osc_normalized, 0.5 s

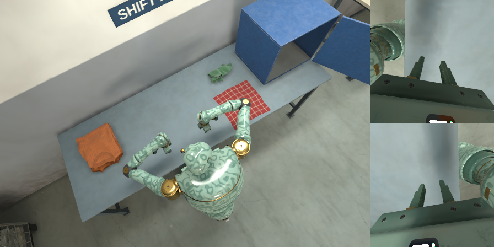R 382 -155 141, -1 1 -100, -100 1 1, 36. L 386 153 143, -1 0 -100, 100 1 -1, 40. Base. Camera -98 94 1547, 39 -10 -92, -48 -87 -11

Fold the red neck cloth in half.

[0.000, 0.000, 0.000, 0.000, 0.000, 0.000, 0.35, 0.000, 0.000, 0.000, 0.000, 0.000, 0.000, 0.28, -0.088, -0.879, -0.003]
